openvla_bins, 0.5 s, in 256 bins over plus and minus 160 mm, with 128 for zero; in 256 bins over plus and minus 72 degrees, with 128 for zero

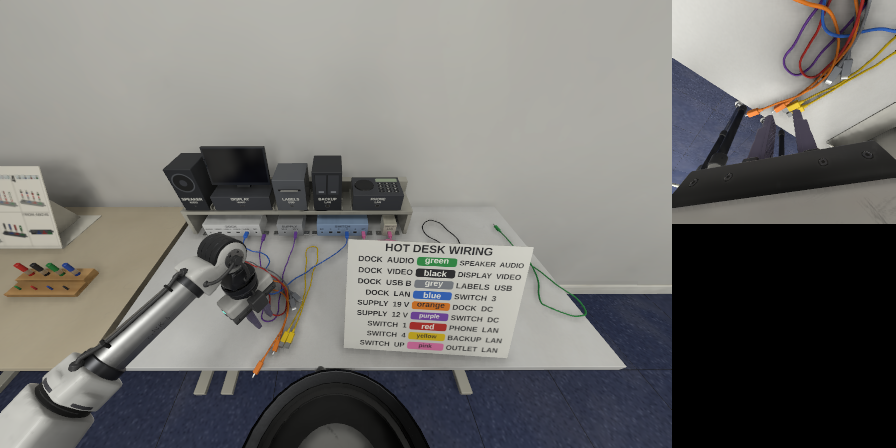R -181 230 551, 13 78 61, 57 -56 60, 25. Base. Head 0 43. Camera 650, 0 -73 -68

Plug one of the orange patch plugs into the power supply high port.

122 162 101 123 189 180 58 128 128 128 128 128
